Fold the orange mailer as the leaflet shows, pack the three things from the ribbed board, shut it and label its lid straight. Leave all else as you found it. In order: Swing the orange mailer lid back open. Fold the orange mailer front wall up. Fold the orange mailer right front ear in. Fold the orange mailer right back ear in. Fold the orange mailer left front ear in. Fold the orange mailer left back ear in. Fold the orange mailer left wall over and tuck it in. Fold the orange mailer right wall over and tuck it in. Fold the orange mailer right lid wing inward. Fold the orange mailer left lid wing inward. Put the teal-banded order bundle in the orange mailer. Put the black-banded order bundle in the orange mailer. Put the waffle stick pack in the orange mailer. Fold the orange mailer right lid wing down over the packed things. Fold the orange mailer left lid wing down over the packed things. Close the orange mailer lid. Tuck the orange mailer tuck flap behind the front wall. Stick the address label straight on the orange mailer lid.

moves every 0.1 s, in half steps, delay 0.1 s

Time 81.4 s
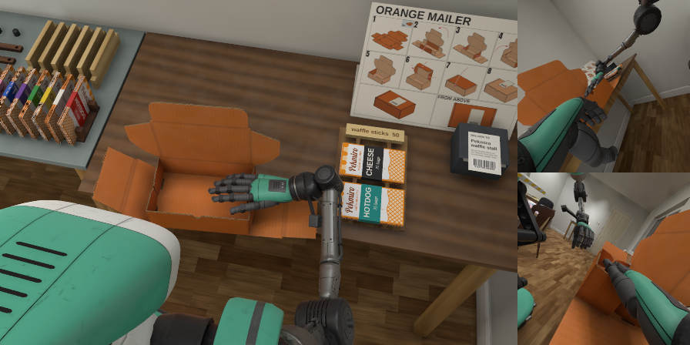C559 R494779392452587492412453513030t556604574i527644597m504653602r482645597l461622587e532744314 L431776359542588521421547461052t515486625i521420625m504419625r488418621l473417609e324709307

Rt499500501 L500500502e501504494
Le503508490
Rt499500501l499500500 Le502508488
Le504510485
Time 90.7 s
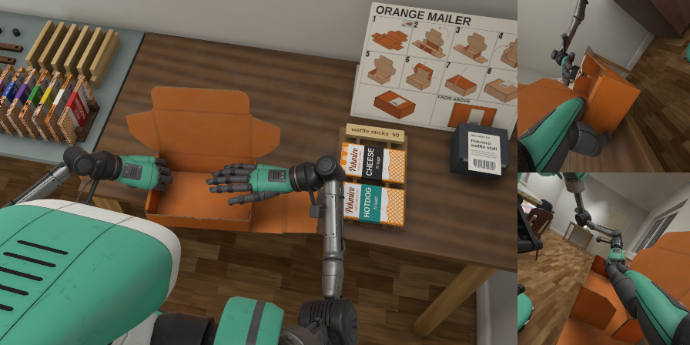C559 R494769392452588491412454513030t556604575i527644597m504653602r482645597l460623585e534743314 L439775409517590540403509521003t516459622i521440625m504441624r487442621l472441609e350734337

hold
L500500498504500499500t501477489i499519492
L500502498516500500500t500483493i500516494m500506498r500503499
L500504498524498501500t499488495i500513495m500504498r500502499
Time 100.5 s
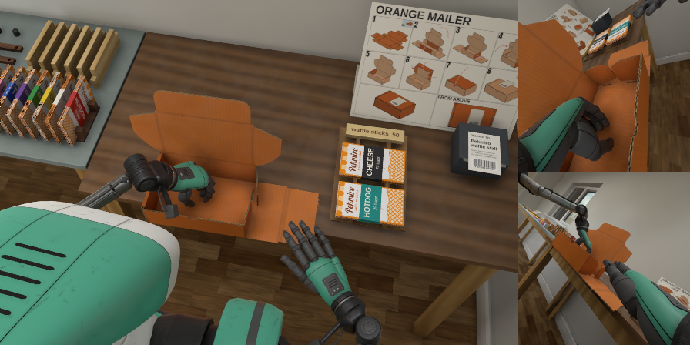C559 R526777357466574558463433564030t556604575i527643597m505653602r483645598l460623585e513748244 L465777399500600500414500449020t515471624i521437625m504436625r488436621l473433609e373743344

Lt501497500
Lt501497500
Rr500502497 Lt501494499i500502500m500501500
Rt500498503i501496505m500492508r500501498 Lt501490498i500504499m500502499
Rt498492510i501486514m500450525r501474519l500492508 Lt501488497i500505499m500503499
Rt492485515i502479518m500402505r504421518l506455520
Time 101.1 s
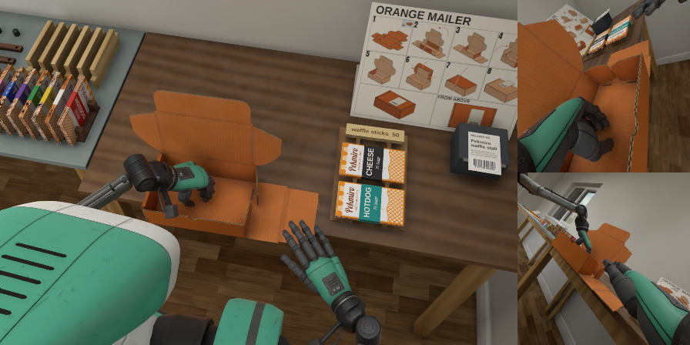C559 R526777357466574558462433564027t556602577i527641600m505647608r483644600l460622585e513748244 L465777399500600500414500449018t515471624i521439625m504437625r488436621l473433609e373743344

Rt483480515i502477516m501402456r507397479l515421498
Rt479484510m501444438r506427441l516428462 Lt501489498
Rt487490505i500490505r503474446l519467452
Rt494498500i499493503m500500487
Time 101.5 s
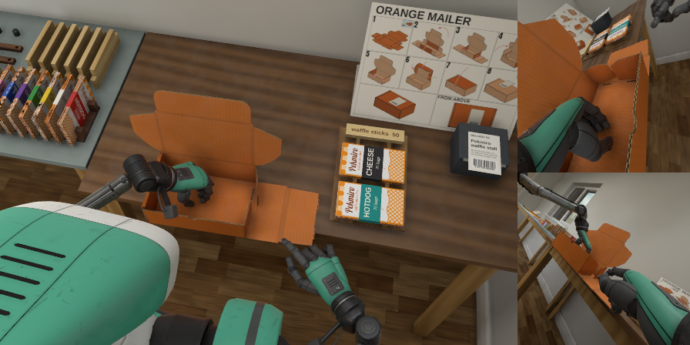C559 R526777357466574558462433564000t535582594i529616618m505540571r490536572l478538573e513748244 L464777399500600500414500449014t515469624i521442624m504439624r488436621l473433609e372743344

Rt499497501m500500497l499500491
R501498508498500498500r500501498l500501497 Lt500501501i500495501m500497501
R497482537487498492500t500498500i500499501
R495474553482498488500r500500499 Lt500501501
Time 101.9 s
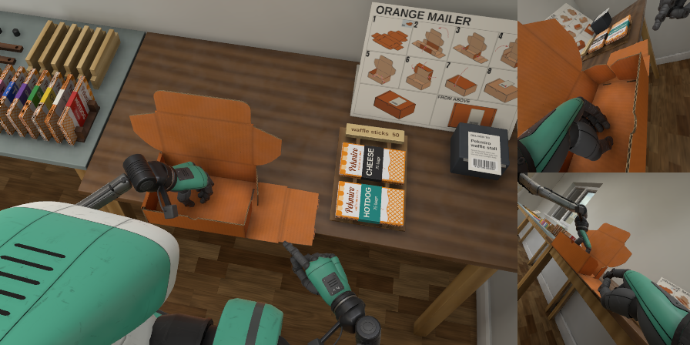C559 R526777358467575557462434565000t533579595i528610621m505540564r490538559l478537555e516748245 L464777399500600500414500449016t515470624i521439625m504438625r488436621l473433609e373743344

R497482539
R500496512496500499500
Lt501499500
Lt501498500
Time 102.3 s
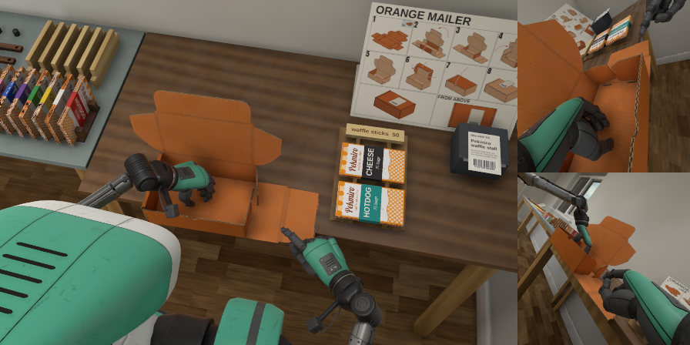C559 R525774364470581551458441569000t533579594i528610622m505540564r490538559l478538555e521748248 L465777399500600500414500449020t515471625i521437625m504436625r488436621l473433609e373743344

hold
L500502502
Lt501498500
hold
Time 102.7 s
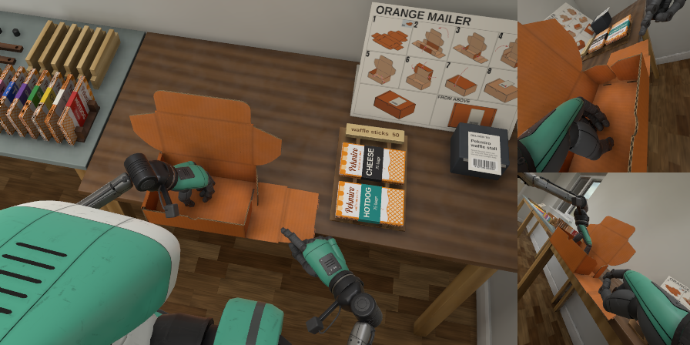C559 R525774364470581551458441569000t533579594i528610622m505540564r490538559l478538554e520748248 L465777399500600500414500449019t515470625i521437625m504436625r488436621l473433609e373743344

hold
hold
L500502500500500500500
R499498510496500499500 L500504500
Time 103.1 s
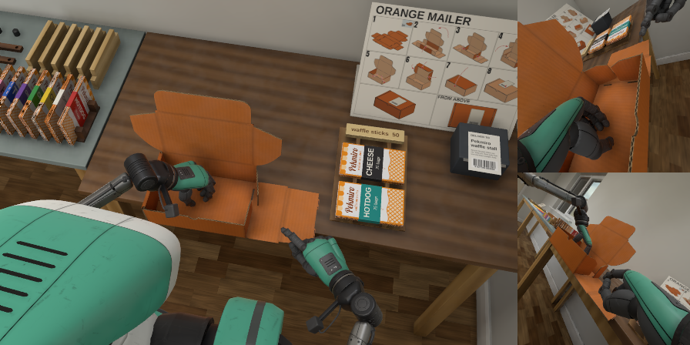C559 R525774364470581551458441569000t533579594i528610622m505540564r490538559l478538555e520748248 L465777399500600500414500449018t515470625i521437625m504436625r488436621l473433609e373743344

R493490527489500493500 L498510500t500500499
R491482539485498490500 L496514499
R490480546482498488500 L496520497
R486480550480498486500 L496522497
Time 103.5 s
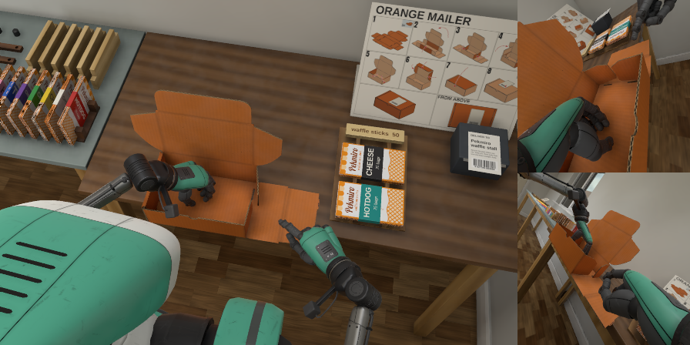C559 R524771370474587542455451574000t533579594i528610622m505540564r490538559l478538554e529747253 L465777399501600501414501449018t515470624i521437625m504436625r488436621l473433609e373743344

R481480557476498485500
R478484561472500484500 Lt500500501i500499501
R474492564469502482500 L496522499
R471500558471504482500
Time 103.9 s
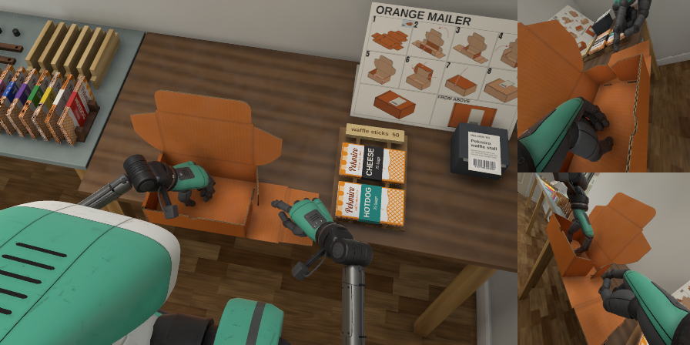C559 R520769382485596524450472582000t533579594i528610622m505540564r490538559l478538554e540747270 L465777399501600501414501449018t515470624i521437625m504436625r488436621l473433609e372743344

R468506549471506482500 Lt500500501
R464502533474508483500
R462494515476510487500
R460488503480512488500 Lt500501501i501499500
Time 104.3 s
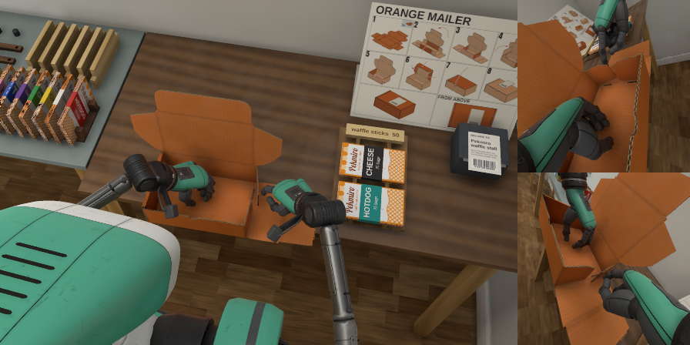C559 R513769388497600505452494588000t533579594i528610622m505540564r490538559l478538554e541747286 L465777399501600501414501449017t515469624i521437626m504436625r488436621l473433609e373743344

R455488498483514490500
R448490503483518492500
R435492514485524494500 Lt500502501
R431494527489528495500
